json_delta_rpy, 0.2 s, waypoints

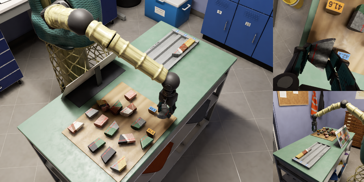R 924 -331 93, 0 0 -100, -100 8 0, 47. Base. Camera 1223 -1081 1210, -35 54 -77, 84 54 0

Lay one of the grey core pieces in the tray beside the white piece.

{"arm": {"position": {"x": -9.8, "y": 22.2, "z": 17.6}, "rotation": {"roll": 0.3, "pitch": 0.2, "yaw": 9.0}, "grip": 0.35}, "base": {"forward": 0.1, "left": 0.0, "turn_left": 0.0}}
